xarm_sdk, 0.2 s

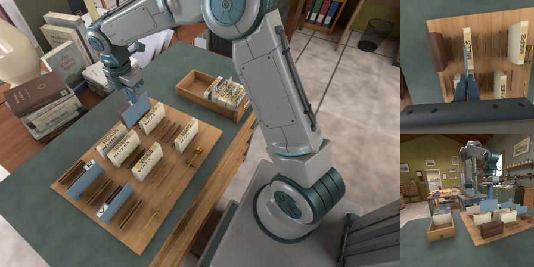R 618 -57 195, 0 -4 -100, -100 2 0, 3. Base. Camera 156 260 697, 32 -50 -81, -86 -52 -2
arm.set_servo_cartesian([618.0, -57.5, 195.2, -179.8, -2.4, -91.1])
arm.set_gripper_position(23)
base.move(0.0, 0.0, 0.0)

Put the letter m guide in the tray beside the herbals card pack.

arm.set_servo_cartesian([596.5, -111.1, 195.1, -180.4, -2.8, -91.6])
arm.set_gripper_position(0)
base.move(0.2, -0.1, 0.0)
